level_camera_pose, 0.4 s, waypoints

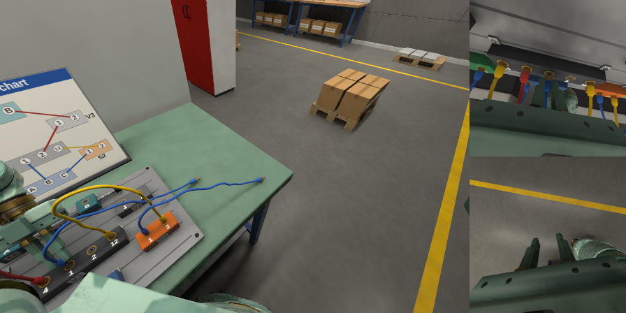R 455 323 94, 39 91 -15, -38 0 -93, 34. L -388 427 86, 47 73 -50, 72 0 69, 13. Base. Head 12 47. Camera 501, 0 74 68, 100 0 0
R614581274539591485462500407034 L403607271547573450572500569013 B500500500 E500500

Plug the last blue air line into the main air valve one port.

L403609271547573451572500569000
